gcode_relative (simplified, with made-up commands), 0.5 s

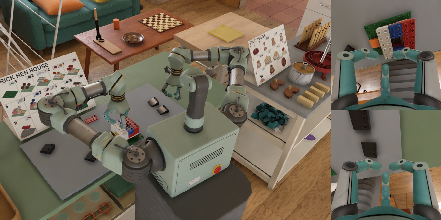R 468 -262 942, -1 0 -100, -54 -84 0, 19, tips 0 -19 132, 14 8 132, -15 9 132. L 413 85 965, 2 -2 -100, 39 -92 2, 34, tips 0 25 133, 21 -14 133, -22 -13 132. Base. Camera -549 553 1965, 61 -46 -65, -56 -83 6

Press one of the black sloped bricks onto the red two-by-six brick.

T1 G91 G1 X-0.2 Y25.1 Z-37.1 A0.0 B-0.5 C-0.5 S16.8
T1 M100 (thumb) 0.0 -0.8 2.1
T1 M100 (index) 4.3 2.5 2.8
T1 M100 (middle) -3.3 2.0 2.8
T2 G91 G1 X-4.3 Y124.0 Z1.6 A0.7 B0.3 C-24.4 S32.4
T2 M100 (thumb) 0.0 -1.3 -0.7
T2 M100 (index) -1.4 1.8 0.2
T2 M100 (middle) 1.2 0.9 0.1
